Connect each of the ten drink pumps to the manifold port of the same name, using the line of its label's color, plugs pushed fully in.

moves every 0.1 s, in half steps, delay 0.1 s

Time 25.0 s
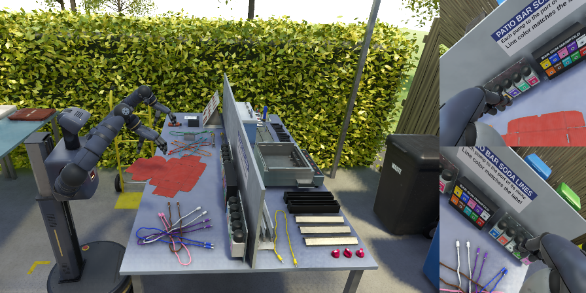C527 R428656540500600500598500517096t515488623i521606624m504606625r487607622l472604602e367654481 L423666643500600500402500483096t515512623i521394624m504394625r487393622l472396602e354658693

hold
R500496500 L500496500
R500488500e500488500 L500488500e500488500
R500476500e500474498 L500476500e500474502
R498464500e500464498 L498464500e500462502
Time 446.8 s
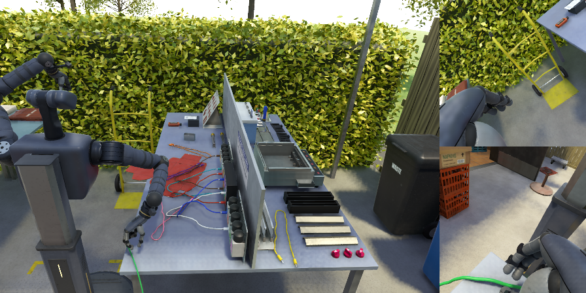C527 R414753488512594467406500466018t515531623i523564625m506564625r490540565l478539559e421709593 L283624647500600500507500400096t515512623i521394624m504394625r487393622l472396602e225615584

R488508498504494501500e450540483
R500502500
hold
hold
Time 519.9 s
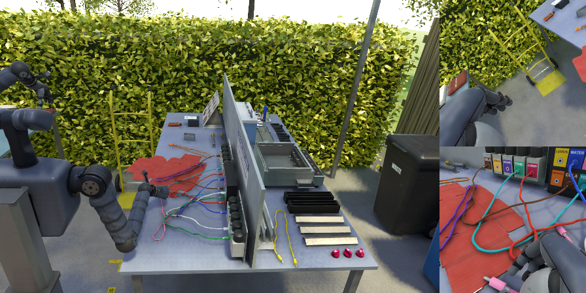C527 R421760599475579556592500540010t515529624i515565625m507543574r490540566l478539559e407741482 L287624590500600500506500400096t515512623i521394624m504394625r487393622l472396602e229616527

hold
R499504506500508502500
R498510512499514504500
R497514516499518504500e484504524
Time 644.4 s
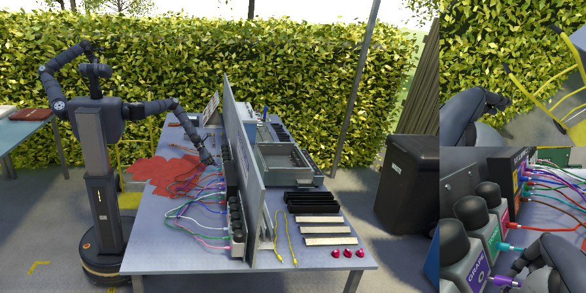C527 R500754682564577502503500400002t516535624i516559625m506545563r490544556l478542550e419669746 L273624787500600500507500400096t515512623i521394624m504394625r487393622l472396602e216616724

R500500500500500498500
hold
hold
R502498498
R507498497
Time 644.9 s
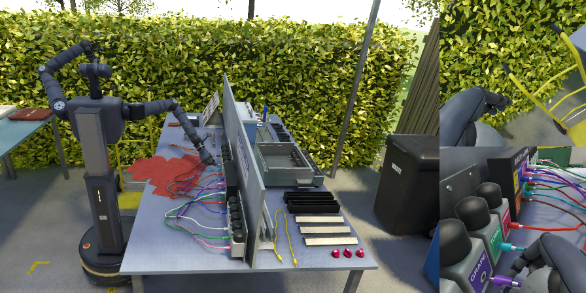C527 R500754683566575502503500400002t516535624i516559625m506545563r490544556l478542550e418671747 L273624787500600500507500400096t515512623i521394624m504394625r487393622l472396602e216616724

R511500498
R510500500
R510500502
R510500504
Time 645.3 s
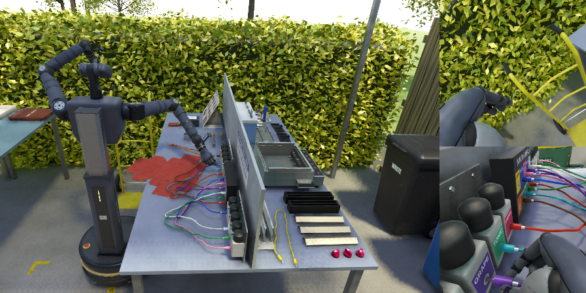C527 R502754682566575502503500400002t516535624i516559625m506545563r490544556l478542550e420671746 L273624787500600500507500400096t515512623i521394624m504394625r487393622l472396602e216616724

Rt504516494i503484494
Rt505520493i504480492l501499501
Rt505523491i504477490
Rt505526489i504474488
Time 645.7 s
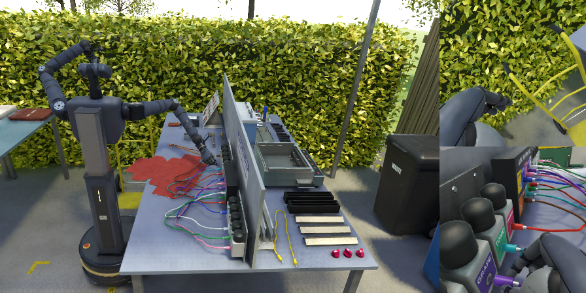C527 R503754683566575502503500400001t515536624i517559625m506545563r490544556l478542550e420670746 L273624787500600500507500400096t515512623i521394624m504394625r487393622l472396602e216616724

Rt506528487i503470484
Rt507530485i504468482
Rt507531485
Ri506468483
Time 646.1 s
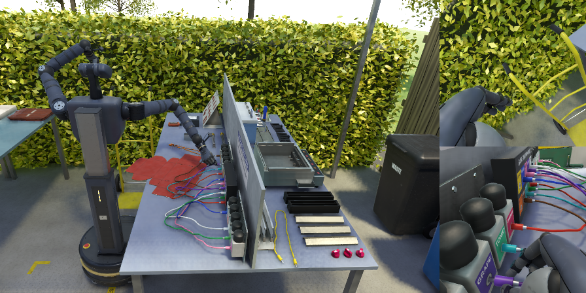C527 R503754682566575502503500400001t515536624i516559625m506545563r490544556l478542551e420670745 L273624787500600500507500400096t515512623i521394624m504394625r487393622l472396602e216616724

hold
hold
R506502503
R507502505
R511502506
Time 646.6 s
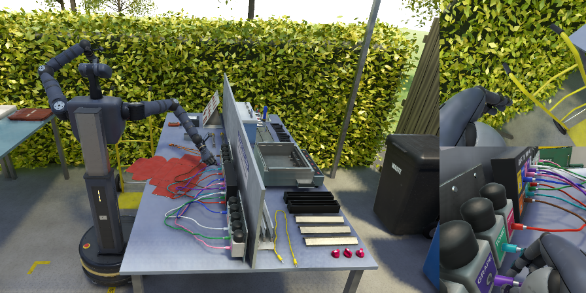C527 R503754683566575502503500400000t515536624i516559625m506545563r490544556l478542551e420670745 L273624787500600500507500400096t515512623i521394624m504394625r487393622l472396602e216616724

R517504507
hold
R510502504
hold
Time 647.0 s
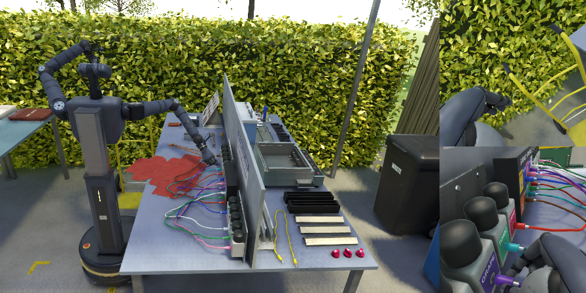C527 R504754683566575501502500400000t516536624i516559625m506545563r490544556l478542551e421670745 L273624787500600500507500400096t515512623i521394624m504394625r487393622l472396602e216616724

hold
R502504500500500502500t506527488i505473487
R494504499501502504500t503512496i502488496
R494504499t499500500i500501500
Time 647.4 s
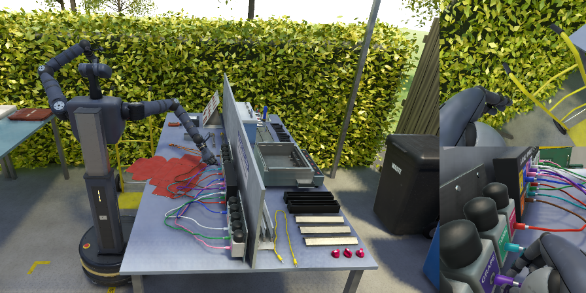C527 R504754683565576501502500400001t516536624i516559625m506545563r490544556l478542551e421670745 L273624787500600500507500400096t515512623i521394624m504394625r487393622l472396602e216616724

Rt498498500i499502500
hold
hold
hold
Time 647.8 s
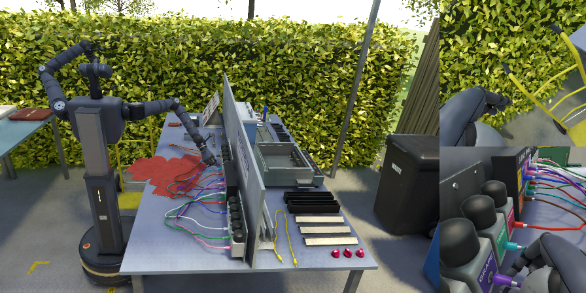C527 R503754683564577501502500400004t516534624i516561625m506545563r490544556l478542551e422669745 L273624788500600500507500400096t515512623i521394624m504394625r487393622l472396602e216616724

hold
Rt499504500m500498512r500497510l501498509
Rt500506498i501493498m500498511r500497509l501498508
Rt501519494i503481493m500499507r500498505l500499505
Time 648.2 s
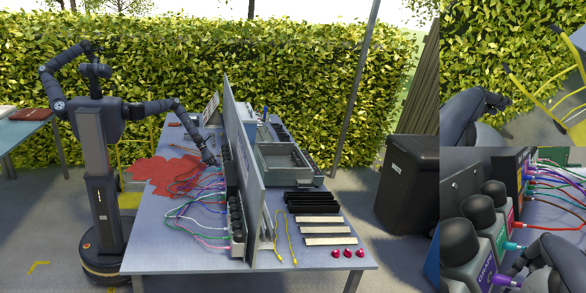C527 R503754683564577501502500400004t516534624i515561625m506544565r490543558l479541553e422669745 L273624788500600500507500400096t515512623i521394624m504394625r487393622l472396602e216616724

Rt503529486i506470485m500501498r500500497l500500498
Rt504531485i507468484m500500497r500500497
Rt504531485m500500497r500500497l501501498
Rm500500497r500500497l501501498
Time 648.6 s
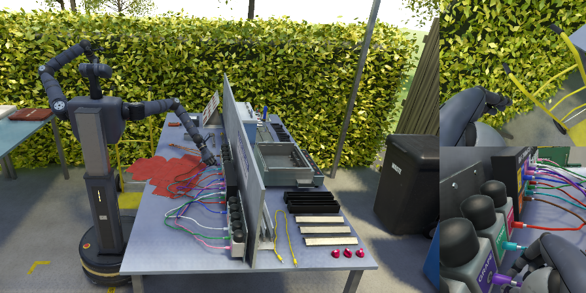C527 R503754683564577501502500400000t516537623i516559625m507544570r490541562l479540556e422669745 L273624787500600500507500400096t515512623i521394624m504394625r487393622l472396602e216616724

R504498499500494500500m500500497l501501498
R508498501500490500500m500500497r500501497l500500498
R513498506500498500500
R521498510500512500500i507468483m500500497r500501498l500500498
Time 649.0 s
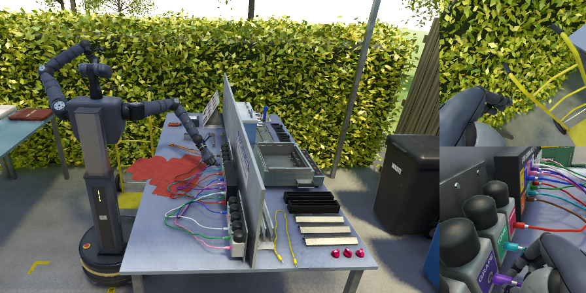C527 R503754683564577503505500400000t515537623i516559625m507544567r490541559l479541554e421670745 L273624787500600500507500400096t515512623i521394624m504394625r487393622l472396602e216616724

R526500515500518500500
R529502517500516498500
R531504520502508498500t507530485m500501498r499501499l500501499
R531506520502502498500
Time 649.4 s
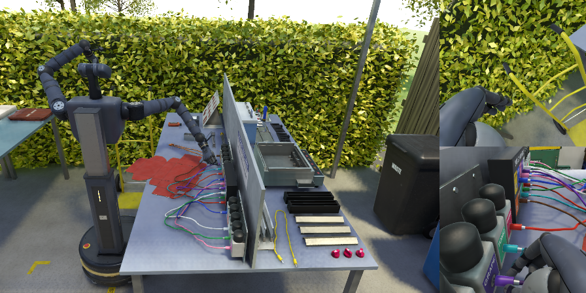C527 R505753683564577495493499400000t511538623i516560625m507544564r490542557l479540552e426665742 L272624787500600500506500400096t515512623i521394624m504394625r487393622l472396602e216616724

R526506517
hold
hold
hold
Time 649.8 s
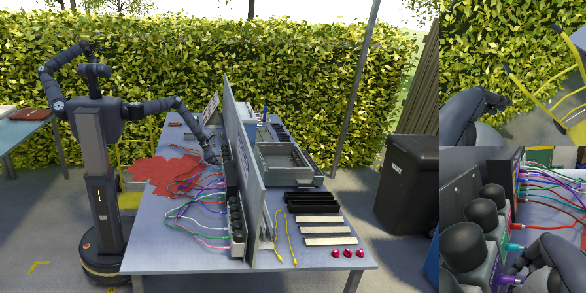C527 R506753684564577493490499400000t510540622i515561625m507545563r490542556l478541551e427665741 L272624787500600500507500400096t515512623i521394624m504394625r487393622l472396602e216616724

R508506501502482498500t508526487i506467484r500501499
R493506493502472498500
R495506495500482500500t507526487i506469485
R500504500500494500500
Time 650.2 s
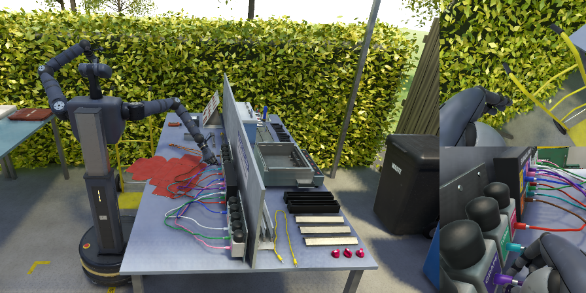C527 R505754683564577501502500400000t514538623i517560625m507545563r490543556l478542551e423668744 L273624787500600500507500400096t515512623i521394624m504394625r487393622l472396602e216616724

R506502503t503527487i505471486
R511504504502502500500
R511504504t503527487
hold
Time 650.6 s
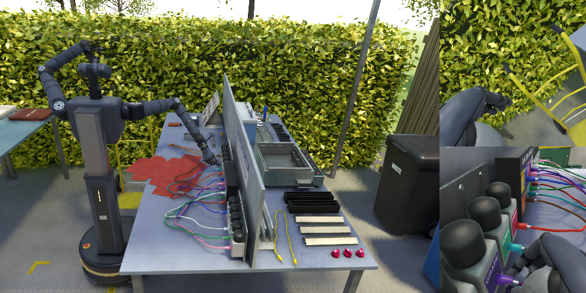C527 R505754683564577501501500400000t513538623i516560625m507545563r490543556l478542551e424668743 L273624787500600500507500400096t515512623i521394624m504394625r487393622l472396602e216616724

hold
R504504499500498500500t502514495i503485495
R499502496500496500500t501500500i500499500
Rt500499500i500502500
